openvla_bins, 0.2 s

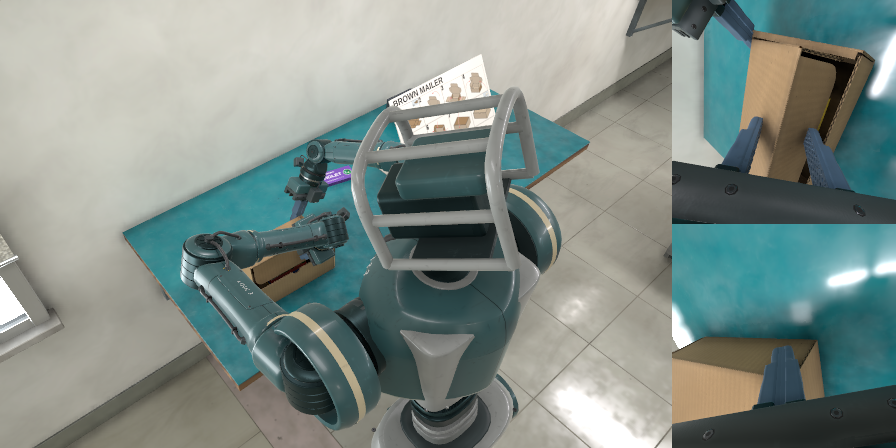R -113 -17 1502, -36 83 42, 69 -7 72, 0. L -91 54 1349, -40 18 90, 47 88 3, 46. Base. Camera 1128, 0 -70 -71

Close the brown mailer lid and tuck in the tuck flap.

128 128 128 128 128 128 0 129 129 129 130 128 130 104 128 128 128
